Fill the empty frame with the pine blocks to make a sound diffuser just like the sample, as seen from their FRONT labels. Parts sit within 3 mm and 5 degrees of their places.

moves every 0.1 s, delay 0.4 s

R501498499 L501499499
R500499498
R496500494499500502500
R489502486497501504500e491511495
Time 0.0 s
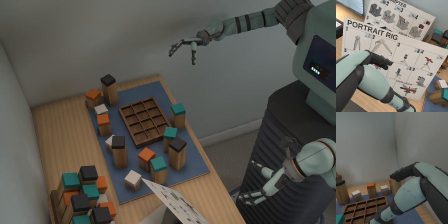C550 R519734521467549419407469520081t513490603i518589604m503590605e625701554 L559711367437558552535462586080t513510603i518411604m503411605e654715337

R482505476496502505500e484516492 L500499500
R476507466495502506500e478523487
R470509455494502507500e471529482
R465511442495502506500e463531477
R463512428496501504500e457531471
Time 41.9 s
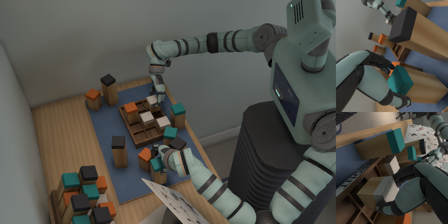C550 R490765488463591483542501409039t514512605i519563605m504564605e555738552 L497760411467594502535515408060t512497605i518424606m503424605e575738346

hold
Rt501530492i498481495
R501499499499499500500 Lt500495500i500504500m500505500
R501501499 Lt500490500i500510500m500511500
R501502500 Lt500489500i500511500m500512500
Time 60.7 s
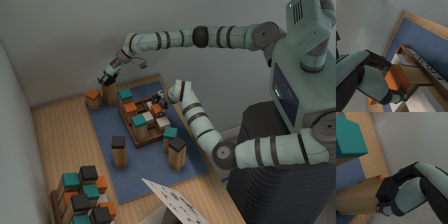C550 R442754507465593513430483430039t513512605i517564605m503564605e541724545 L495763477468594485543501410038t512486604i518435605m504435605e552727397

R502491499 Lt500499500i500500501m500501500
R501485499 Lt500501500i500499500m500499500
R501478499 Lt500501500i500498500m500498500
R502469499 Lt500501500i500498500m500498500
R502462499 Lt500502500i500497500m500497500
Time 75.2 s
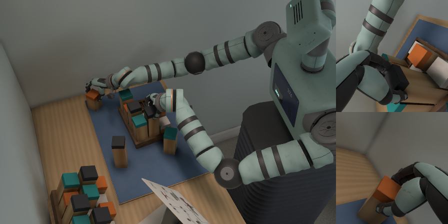C550 R426769501462593496419469550040t512511605i517564605m503564606e533734514 L490749461470595499540512409039t513487604i518436605m503435605e552728382

R531469509500484499500 L501498499t500502500i500498500m500497500
R534471508500483499500 L502493499t500508500i500492500m500492500
R535474506500483499500 L503487498500501501500t500509500i500491500m500491500
R535478505500482499500 L505480496500505501500t500506500i499493500m500494500
R535480503500482499500 L510476493501510500500t501502500
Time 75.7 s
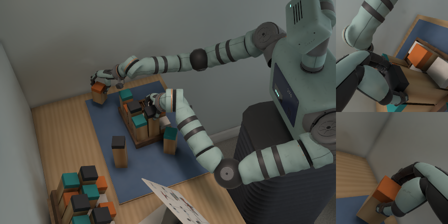C550 R436758505464593491412469536040t512511605i517564605m503564606e542739531 L490749461470595499540512409044t512490604i519433605m503433606e552728382

R536482501499483498500 L517480488501514500500
R538485500499483498500e520489530 L523487484501517501500
R539488498500482499500 L524496482501518501500
R540490496500482499500 L524504481501518501500
R542494493500483498500 L522511481500518500500
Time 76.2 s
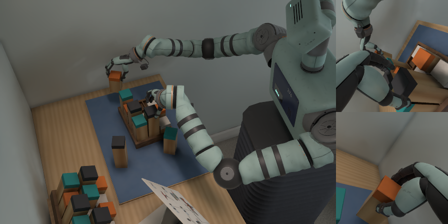C550 R454747508470593480405471506040t512511605i517564605m503564606e553738549 L493740459469595503531513406060t512497605i518425605m503425606e551724377

R541498490499484498500 L519516482500518500500
R534505487499486499500 L514519483501516500500
R525510484499489499500 L510519485501513500500
R514510486500493499500 L506516489500509500500
R506507491500496499500 L503511493500506500500
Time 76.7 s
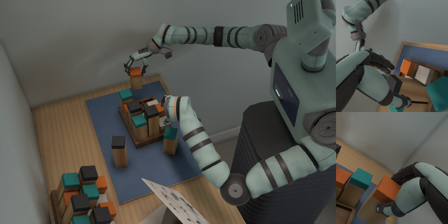C550 R476742506479594472407473476040t512511605i517564605m503564606e566734563 L505742450470594514498514401060t513497605i518425605m503425606e557729366

R502503495 L501505497
L501501499
hold
hold
R501503499501499500500e498506496 L501503499499500500500
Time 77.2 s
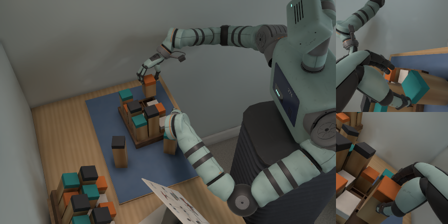C550 R485748500485594469411474463040t512511605i517564605m503564606e569736563 L508751445473594521479515403060t513497605i518425605m503425606e560734363

R500509498502499500500e499508494 L501508498499501500500
R500518499 L500515498
R500522499 L501519499
R502520499 L502517500
R502513499 L501510500
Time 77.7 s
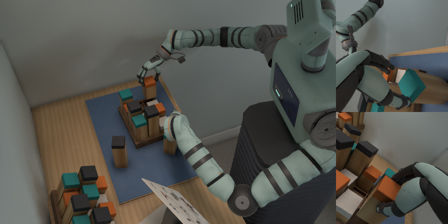C550 R485750500486594470411474461040t512511605i517564605m503564606e569738562 L508753445473594520479514403060t513497605i518425605m503425606e561735364

R501505500 L501504499
R501500500
hold
hold
Lt500497500i500502500m500503500
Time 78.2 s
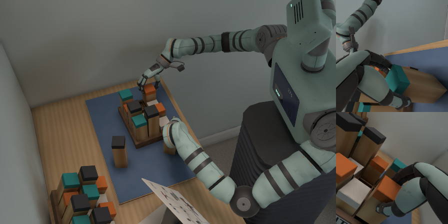C550 R485759500486594471411474461040t512511605i517564605m503564606e572743560 L508761445473594520478514403060t513497605i518425605m503425606e563738365

R501500499 Lt500492500i500508500m500508500
R501502499 Lt500488500i500511500m500512500
R501502499 Lt500488500i500511500m500512500
R501502500 Lt500489500i500511500m500511500
R501502500 Lt500497500i500502500m500502499
R501502499 Lt501485498i500508499m500504498
R501502499 Lt502473494i500514497m501507497
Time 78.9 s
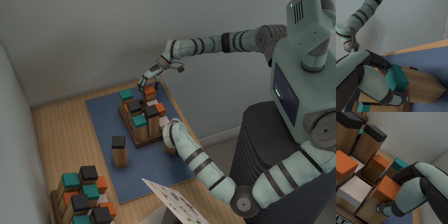C550 R485761500486595471411475461040t512511605i517564605m503564606e572743560 L508761444473594520478514403042t513489605i518434606m503434606e563738365

R501503499 Lt502471492i499517496m501509497
R502503499t501530492m501489497 Lt502470492i499520495m500512497
R502502499 Lm500513497
Lt502471492
hold
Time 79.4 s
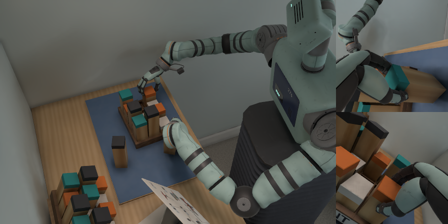C550 R484763500486594471411475461040t512511605i517564605m503564606e573744559 L508761444473594520478514403039t513487605i518436606m504435605e563738365

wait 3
R500499500
hold
hold
Rt502523495i500486497m500492497 L501495499
Rt501508499i500495499m500497499 L501491499
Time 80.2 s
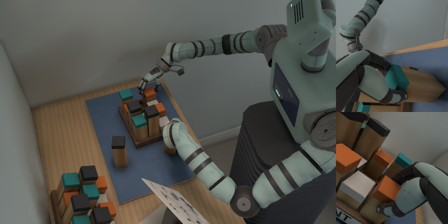C550 R485764500486594471411475461040t511511604i517564605m504564606e573745559 L508761444473594520478514403039t513487605i517436606m503435606e563738365

Rt500499500i500501500m500501500 L501487500
Rt500499500i500501500 L501484500
Rt500499500i500502500m500502500 L501478499
R501498499t500498500i500502500m500502500 L502473499
R501493499t500495500i500506500m500506500 L501468499
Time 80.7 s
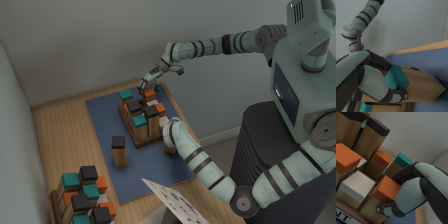C550 R484764500486595471411475461043t511510604i518565605m504565605e573745559 L508758444473594520478514403039t513487605i517436606m503436606e562737364

R501486499t501492500i500509500m500508500 L501465499e490483501
R501475499502498501500t501495500i500506500 L501464500
R501464499503495502500t501498500i500503500e487483507 L502464500
R500456499505491504500e483477508 L501463500500498500500
R499452498507487505500t500501500e479471508 L500464501500496500500
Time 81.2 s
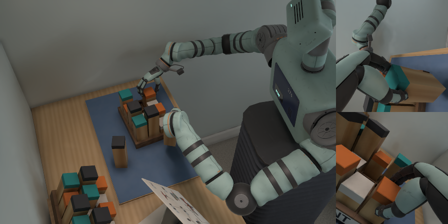C550 R484762500486595471411475461054t512505605i518571605m504571606e572744560 L508744444473594520478514403039t513487605i517436606m503436606e558729363

R497453497508485505500e478470505 L498465504500494500500
R496456497508484505500e478472501 L495466508500492500500
R495459498508484505500 L491470514500490500500
R493462498508485506500 L488475519500489500500
R491463497507485506500 L486481522499489500500
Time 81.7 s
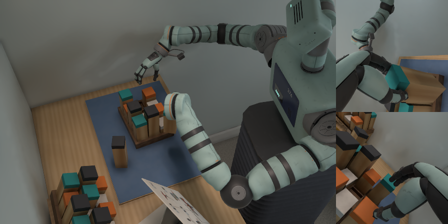C550 R483740500483596478422474443059t512503604i518574605m504575605e563730564 L507725446472594518484514402039t513487605i517436606m503436606e553717363

R491464497507484505500 L484485524499488501500
R490466496508485505500 L483490526500488501500
R488467496508485506500 L482494527500488501500
R486467496508485506500 L482498527500488501500
R484467495508485506500 L482501527500488501500
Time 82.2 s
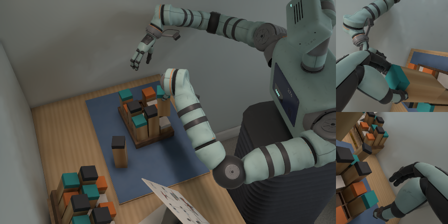C550 R478720499479597487446477419059t512504604i518574605m504575605e551716561 L499713456470595511504512401039t513487605i517436606m503436606e547705373

R482467495508485506500 L482503527500488501500
R479468495508485506500 L482504527500489501500
R475469495508485506500 L483505525500491501500
R472470494508486506500 L486505522500492501500
R470475493507488506500 L489505517500494501500
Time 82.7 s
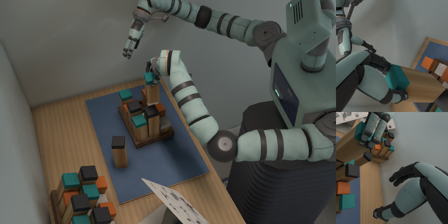C550 R469703497471596494474486404059t512504604i518574605m504575605e538703551 L488713471469595503526512404039t513487605i517436606m503436606e544698390

R472481493506490505500 L492504512500496501500
R479489494505493504500 L496502508
R488496496503496502500 L499501505501499501500t501470491
R496500499
R501500500501501501500
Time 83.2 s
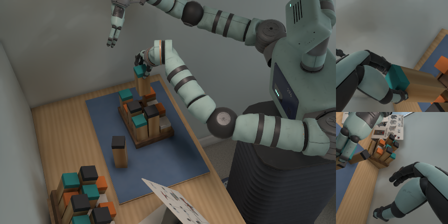C550 R453689495464593498500498400059t512504604i518574605m504575605e527685529 L480716482468595498539511408039t513487605i517436606m503436606e546695406

hold
hold
L501498498
hold
R503499498
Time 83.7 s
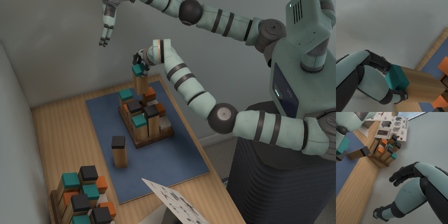C550 R449688494462592499504501400059t512504604i518574605m504575605e526681523 L479717484468595499539512409039t513487605i517436606m503435606e546695408

R504499498
hold
hold
hold
L503503498500499500500
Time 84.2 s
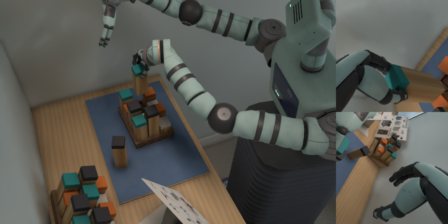C550 R449689494462592499504501400059t512504604i518574605m504575605e526681523 L479717484468595499539512409039t513487605i517436606m503435606e546695408

L504511498
L503524498
L502535499
L502544499
L502549499
L502543499e503518500
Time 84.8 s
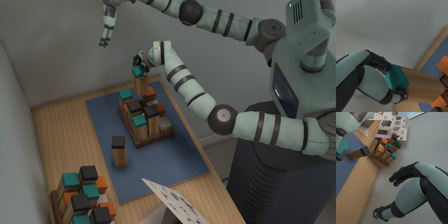C550 R449689494462592499504501400059t512504604i518574605m504575605e526681523 L479721483468595498540512409039t513487605i517436606m503435606e546698406

L503534498e502510501
L502522498e502506502
L502512499e501503503
L503505499e501501503
Le501500502
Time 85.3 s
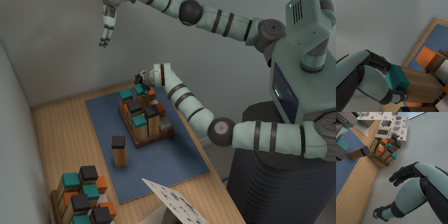C550 R449689494462592499504501400059t512504604i518574605m504575605e526681523 L479744484468595498540512409039t512487605i517436606m503435606e547709406

hold
hold
hold
hold
L501499499
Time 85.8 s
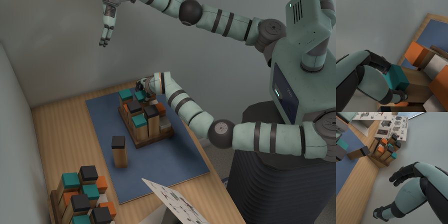C550 R449689494462592499504501400059t512504604i518574605m504575605e526681523 L479751483468595498540512409039t512487605i517436606m503435606e548711406

L501500499
L501501499500500501500e499496503
L501502499e499495503
L502502499e500498503
L503502499
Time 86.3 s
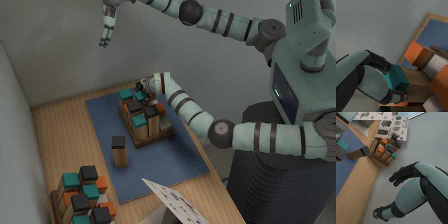C550 R449689494462592499504501400059t512504604i518574605m504575605e526681523 L479752483468595498540512409039t512487605i517436606m503435606e548711406

L502502499
L502502499
L502502499e500498503
L502502499e500496503
L502501498e500498503
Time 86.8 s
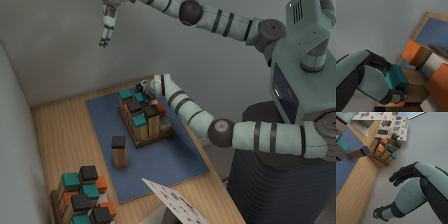C550 R449689494462592499504501400059t512504604i518574605m504575605e526681523 L479754483467594498540512409039t512487605i517436606m503435606e548710406

hold
hold
hold
hold
Lt501484497i500510498m500506498
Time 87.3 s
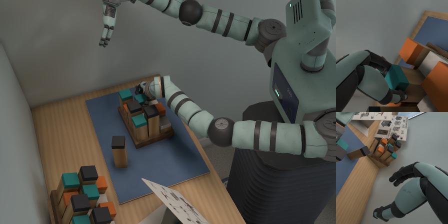C550 R449689494462592499504501400059t512504604i518574605m504575605e526681523 L479756483467594498540512409039t512487605i517436606m503435606e548709406

Lt500501500i500501500m500501500
R504498495 Li500499500m500499500
R506499489 Lt500501500i500498500m500498500
R508505480 Lt500501500i500497500m500497500
R509512471 Lt500502500i500497500m500497500
R509518464 L503493499t500507500i500492500m500493500
R509523459 L505485499t500509500i500490500m500490500
R510526458 L509474495t500507500i500492500m500492500
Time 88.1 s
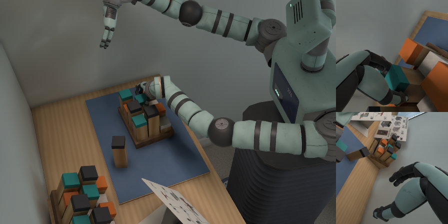C550 R451690489462592499504501400059t512504604i518574605m504575605e525684524 L479756483467594498540512409044t512490605i517433606m503433606e548709406

R510528458 L515465491
R510528458 L522461483t500501500
R509529459 L527460475
R509531460 L530463468
R509531461 L532468464t500499500e501479455
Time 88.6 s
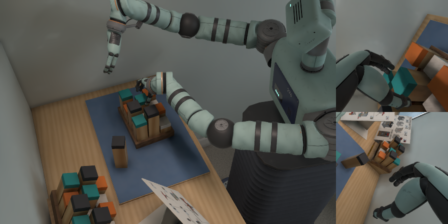C550 R455703468462592500503501400059t512504604i518574605m504575605e524697521 L482746482467594498540512409062t512498605i518423606m503423606e546704400

R508532462 L534473462499500499500
R507533464 L534477460
R507535465499500500500 L533480458
R507535467 L532483458
R506532473 L529487461
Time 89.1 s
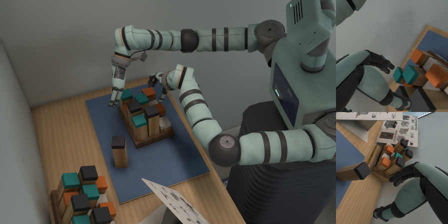C550 R459721446462592499504501400059t512504604i518574605m504575605e524708512 L498729465466594498540513409062t512498605i518423606m503423606e546693375

R505527479 L524491465
R504519486 L516495474
R503511493 L508498484
R502504497 L504499493
R501500500
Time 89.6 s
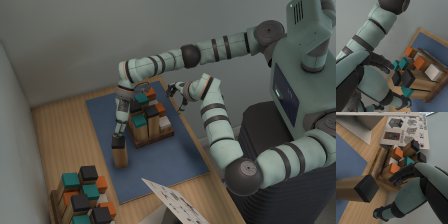C550 R462740430462593499504500400059t512504604i518574605m504575605e526717502 L514721444466594498540513409062t512498605i518423606m503423606e554688352

hold
hold
hold
hold
R501498501 L501499501
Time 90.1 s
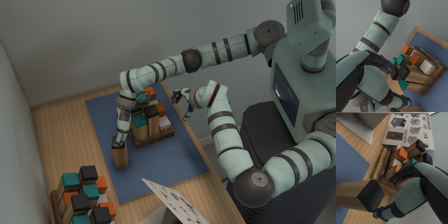C550 R462744428462592499504500400059t512504604i518574605m504575605e526719501 L516721439467594498540512409062t512498605i518423606m503423606e557687348

R500498502
R500498502
L501498501
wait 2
R501502501 L501499500
R501508501
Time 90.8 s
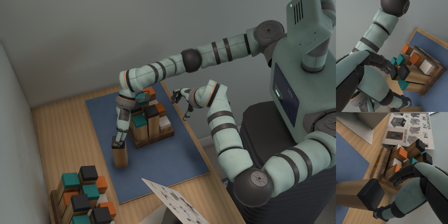C550 R462743428462592499504500400059t512504604i518574605m504575605e526719501 L515721440467594498540512409062t512498605i518423606m503423606e557687349

R501514500
R501518500
R502516500
R502510500
R502504501
hold
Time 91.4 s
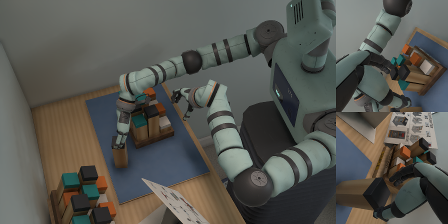C550 R461750428462593499503500400059t512504604i518574605m504575605e527722500 L515721440467594498540512409062t512498605i518423606m503423606e557687349

hold
R501498500
Rt500503500i500497500m500497500
Rt500508500i500491500m500492500
Rt500512500i500488500m500488500
Rt500512500i500488500m500488500
Rt500511500i500495500
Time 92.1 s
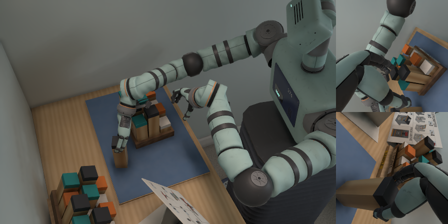C550 R462753428462592499504500400058t512504605i518574605m504575605e528723500 L515721440467594498540512409062t512498605i518423606m503423606e557687349

Rt501503499m500499499
R501497501t502515497i500491498m500496498
R501491501500499500500t502526494i499484496m500492497
R502482501t502529493i499482495m500491497
R503471502500498500500t502530492i499480495m500489497
R503461504500496500500
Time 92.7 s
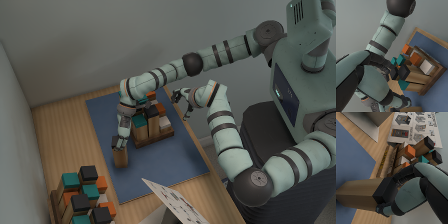C550 R462753428462592499504500400041t512511605i518565606m504565606e528723500 L515721440467594498540512409062t512498605i518423606m503423606e557687349

R503452508500495500500
R504447514500494500500
R505447521500494500500
R506449528500493500500
R508455536500492500500
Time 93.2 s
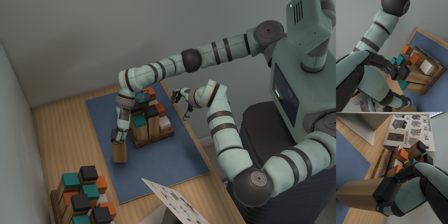C550 R462742429462592497507500400039t513513604i517564605m503564605e526718501 L515721440467594498540512409062t512498605i518423606m503423606e557687349

R510462542500492500500
R510472548500492499500
R511480553500492499500
R511489555500493500500
R511497556501493500500
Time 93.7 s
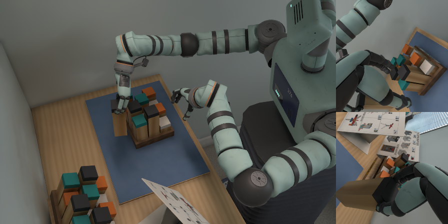C550 R465713444462592492521500402039t513513605i517564605m503564605e523704513 L515721440467594498540512409062t512498605i518423606m503423606e557687349

R512505556501493499500
R512511554500493499500
R510515547500495499500t501529492e514512526
R508517539501496499500e512513519
R506515527501497499500e509510512
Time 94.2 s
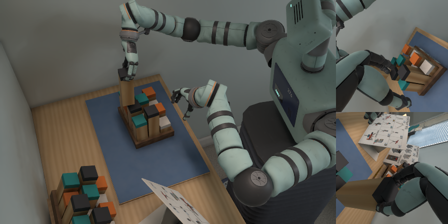C550 R470707473463592487535500406039t513513605i517564605m503564605e529704533 L515721440467594498540512409062t512498605i518423606m503423606e557687349

R504510515e506506507
R503504506
hold
hold
hold
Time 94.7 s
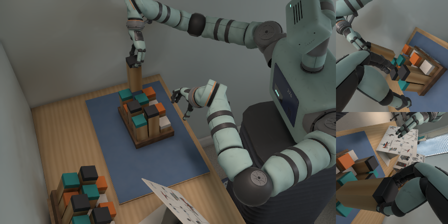C550 R473715494466592484542500409039t512513604i517564605m503564605e535709544 L515721440467594498540512409062t512498605i518423606m503423606e557687349

hold
hold
R502499498
hold
hold
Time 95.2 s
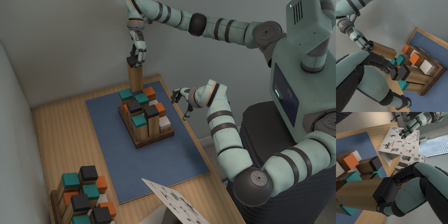C550 R474716495466593484542500409039t512513604i517564605m503564605e535709545 L515721440467594498540512409062t512498605i518423606m503423606e557687349

hold
R502502498501499500500
R502507498501499499500
R502517499
R502527499
R502535499
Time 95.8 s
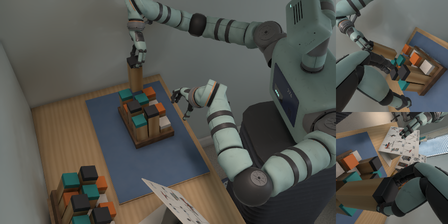C550 R474717494466593484543500410039t512513604i517564605m503564605e535710544 L515721440467594498540512409062t512498605i518423606m503423606e557687349

R501538499
R501534500
R502526499
R502517499501500500500
R502509499
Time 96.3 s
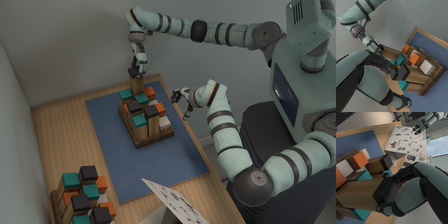C550 R474731494467593484543500410039t512513604i517564605m503564605e537717545 L515721440467594498540512409062t512498605i518423606m503423606e557687349

R502503500
hold
hold
hold
R501498499
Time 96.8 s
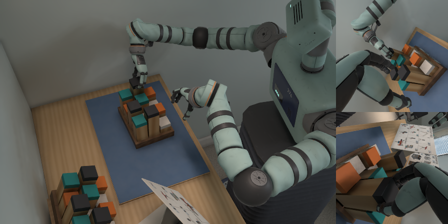C550 R474743494467593485543501410039t512513604i517564605m503564605e540725544 L515721440467594498540512409062t512498605i518423606m503423606e557687349

R501500499
R501501499500501500500
R501502500
R502502500
R502502499
R501502499
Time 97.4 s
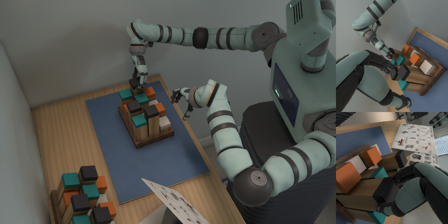C550 R474744494467593485543501410039t512513604i517564605m503564605e540725544 L515721440467594498540512409062t512498605i518423606m503423606e557687349

R501502499
R502502499
R502502499
hold
R501499500
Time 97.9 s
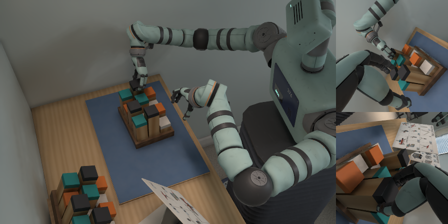C550 R474746494467593485542501409039t512513604i517564605m503564605e541727543 L515721440467594498540512409062t512498605i518423606m503423606e557687349

hold
hold
hold
Rt501515497i500490498m500495499
R502498499500499500500t501500500i500499500m500499500
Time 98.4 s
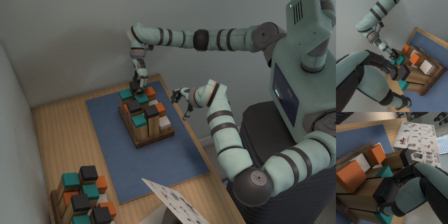C550 R474748494467593485542501409039t512513604i517564605m503564605e541728543 L515721440467594498540512409062t512498605i518423606m503423606e557687349

Rt500499500i500501500m500501500
R501498499500500500500t500499500i500502500m500502500
Rt500499500i500503500m500503500
R501497499t500498500i500503500m500503500
R502492499t500493500i500508500m500508500
R502485500t500491500i500510500m500510500
R501474500t500494500m500508500
R501463499
R501453499t501500500
